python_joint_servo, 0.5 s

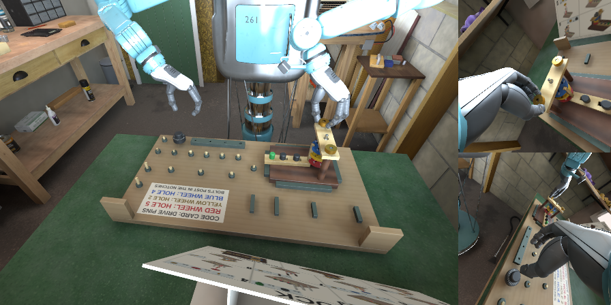R joints 71 62 -79 104 103 -55 -48, 436 -223 940, 0 0 -100, 18 98 0, 52, tips 15 13 124, 24 80 125, 7 80 125. L joints 97 27 -111 107 62 -99 141, 475 183 949, 0 0 -100, -53 -85 0, 17, tips 16 -31 124, 24 -64 125, 6 -62 124. Torso joints 344. Base. Camera 1029 8 1306, -74 -12 -66, -14 99 -3
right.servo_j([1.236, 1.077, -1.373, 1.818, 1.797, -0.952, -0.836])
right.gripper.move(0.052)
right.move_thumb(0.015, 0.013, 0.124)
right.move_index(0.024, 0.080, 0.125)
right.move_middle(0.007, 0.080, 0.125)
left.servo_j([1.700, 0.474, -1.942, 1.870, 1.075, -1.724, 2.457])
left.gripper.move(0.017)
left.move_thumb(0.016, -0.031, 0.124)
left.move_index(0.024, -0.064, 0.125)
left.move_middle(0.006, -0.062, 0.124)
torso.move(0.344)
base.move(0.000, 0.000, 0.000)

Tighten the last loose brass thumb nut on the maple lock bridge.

right.servo_j([1.235, 1.078, -1.373, 1.818, 1.797, -0.952, -0.837])
right.move_thumb(0.015, 0.012, 0.124)
left.servo_j([1.846, 0.800, -2.145, 2.121, 0.715, -1.030, 1.606])
left.gripper.move(0.002)
left.move_thumb(0.017, -0.054, 0.115)
left.move_index(0.022, -0.052, 0.121)
left.move_middle(0.006, -0.052, 0.121)
